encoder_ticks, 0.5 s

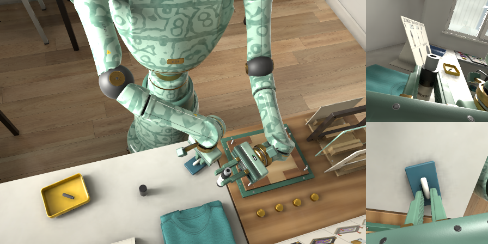R joints 67 -4 -96 59 -138 87 103, 448 55 26, -1 0 -100, -87 -50 1, 13. L joints 30 8 -8 65 123 -78 112, 569 76 172, 35 -94 0, -94 -35 1, 24. Torso joints 376. Base. Camera 817 -126 945, -49 13 -86, 15 99 7
2816,1997,953,2720,482,3041,3220,13,2391,2142,1960,2786,3449,1156,3319,24,376,0,0,2048

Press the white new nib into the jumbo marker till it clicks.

2813,1997,952,2718,481,3038,3221,0,2392,2142,1960,2786,3449,1156,3319,0,375,0,0,2048
